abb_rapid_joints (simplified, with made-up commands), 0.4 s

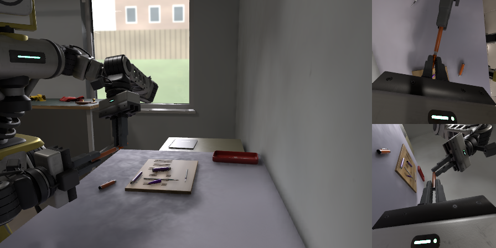R joints -1 11 8 101 -74 82 -169, 392 -111 139, 21 97 10, 0 -10 100, 8. L joints 66 23 -69 112 -117 85 -25, 409 -23 158, 21 -35 -91, -93 23 -30, 8. Torso joints 363. Base. Camera 780 -617 334, -31 93 -19, 95 31 0
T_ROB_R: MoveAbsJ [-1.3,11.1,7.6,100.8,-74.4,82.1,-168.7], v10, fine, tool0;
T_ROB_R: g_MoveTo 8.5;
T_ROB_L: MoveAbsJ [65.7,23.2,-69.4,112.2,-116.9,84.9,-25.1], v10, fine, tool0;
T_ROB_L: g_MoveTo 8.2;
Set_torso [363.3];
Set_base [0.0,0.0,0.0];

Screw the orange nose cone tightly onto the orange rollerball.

T_ROB_R: MoveAbsJ [-1.3,11.0,7.5,101.0,-74.6,81.8,-168.7], v10, fine, tool0;
T_ROB_R: g_MoveTo 0.4;
T_ROB_L: MoveAbsJ [65.4,23.4,-69.5,112.1,-116.8,84.3,-25.6], v10, fine, tool0;
T_ROB_L: g_MoveTo 0.0;
Set_base [-0.3,-0.1,0.0];
